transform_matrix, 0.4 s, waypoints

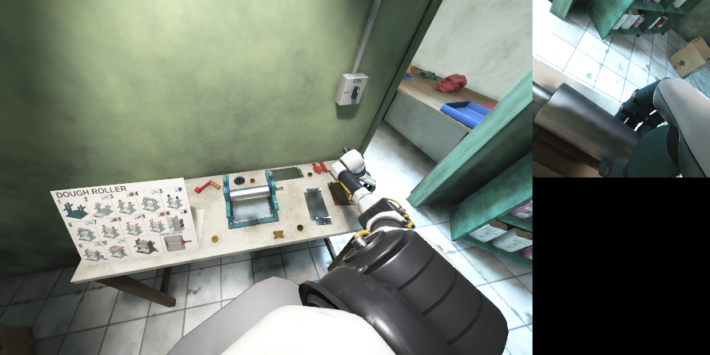R 266 -734 44, -1 1 -100, -52 -86 0, 42, tips 16 18 124, 21 75 126, 4 75 126, -13 75 122, -27 71 109. Base. Head -34 47. Camera 57 -53 720, 56 -38 -73, -56 -83 0
matrix: 0.855 -0.518 -0.006 0.266 -0.518 -0.855 0.007 -0.734 -0.009 -0.002 -1.000 0.044; gripper: 0.042; thumb: 0.016 0.018 0.124; index: 0.021 0.075 0.126; middle: 0.004 0.075 0.126; ring: -0.013 0.075 0.122; little: -0.027 0.071 0.109
base: 0.000 0.000 0.000
head: -0.594 0.820

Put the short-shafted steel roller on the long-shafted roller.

matrix: 0.887 -0.462 0.002 0.278 -0.462 -0.887 -0.002 -0.719 0.003 0.001 -1.000 0.102; gripper: 0.027; thumb: 0.017 0.051 0.115; index: 0.020 0.056 0.121; middle: 0.004 0.063 0.122; ring: -0.012 0.071 0.121; little: -0.027 0.070 0.109
head: -0.592 0.819
